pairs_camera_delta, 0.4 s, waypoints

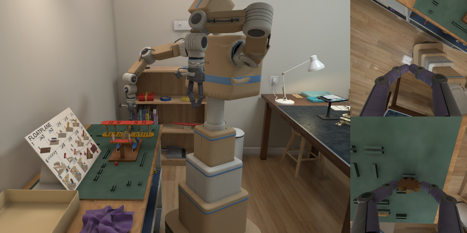R -294 42 1830, 1 95 31, 3 -31 95, 42, tips 0 -29 145, 0 30 146. L 79 -46 1031, 1 95 31, -48 -27 84, 0, tips 0 9 145, 0 -5 146. Base. Camera 667, -1 -95 -31

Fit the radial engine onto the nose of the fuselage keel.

R: position x=+8 y=+1 z=-63 rotation rx=+0.6 ry=+26.1 rz=+8.5 grip=-14 thumb thumb_x=+0 thumb_y=+13 thumb_z=-4 index index_x=+0 index_y=-19 index_z=-5 | L: position x=+0 y=+0 z=+0 rotation rx=+0.1 ry=+0.0 rz=+0.0 grip=+1 thumb thumb_x=+0 thumb_y=-2 thumb_z=-1 index index_x=+0 index_y=+4 index_z=-2 | base forward=+0 left=+0 turn_left=+0.0
